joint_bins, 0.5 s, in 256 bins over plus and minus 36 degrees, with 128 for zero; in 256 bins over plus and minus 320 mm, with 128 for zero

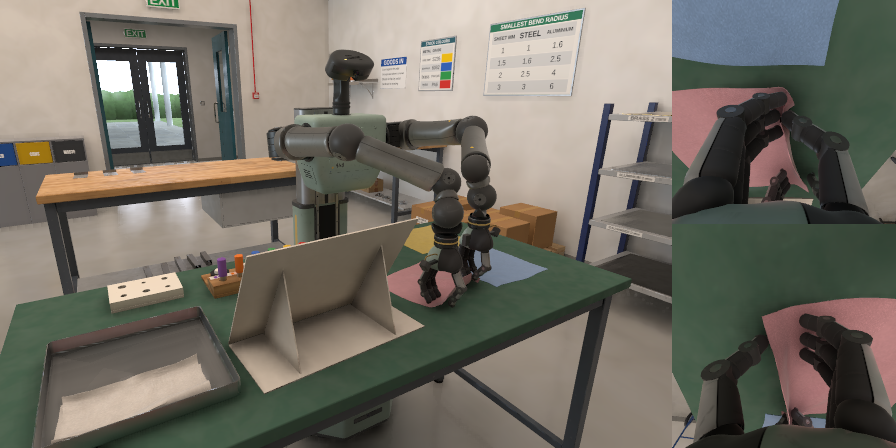R joints 99 -2 -128 51 -63 30 -48, 672 -59 23, 1 1 -100, -97 -26 -2, 36, tips 0 -28 145, 23 26 147, 0 26 146, -23 26 147. L joints 100 11 -116 67 -72 18 -34, 632 100 36, 0 0 -100, 100 -1 0, 0, tips 0 6 142, 23 -6 145, 0 -12 146, -23 -6 145. Torso joints 683. Base. Camera 1381 -801 537, -82 48 -30, 51 86 0

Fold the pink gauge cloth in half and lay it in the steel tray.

128 128 128 128 128 128 128 56 128 131 127 128 126 128 128 127 128 128 126 128 128 128 128 128 128 128 128 1 128 128 128 128 128 128 128 128 128 128 128 128 128 128 128 128
